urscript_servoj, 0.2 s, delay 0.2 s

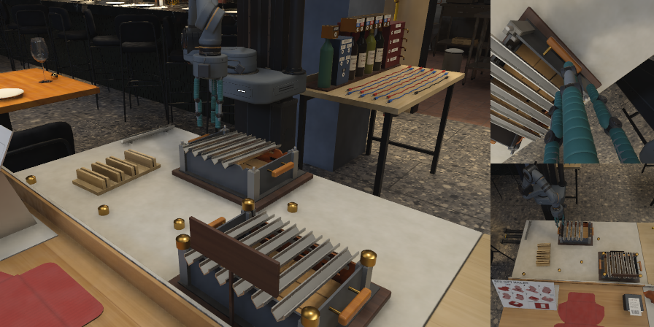R joints 56 -111 30 99 -18 56 41, 380 181 138, 5 2 -100, 1 -100 -2, 49. Torso joints 724. Base. Camera 1200 1071 544, -67 -61 -41, -67 74 0
servoj([0.9851, -1.9396, 0.5201, 1.7347, -0.3084, 0.9844, 0.7124])
rq_move(157)
set_torso([0.724])
set_base([0.000, 0.000, 0.0000])

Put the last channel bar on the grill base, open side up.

servoj([1.1804, -1.9236, 0.4090, 1.9702, -0.2461, 0.8535, 0.5387])
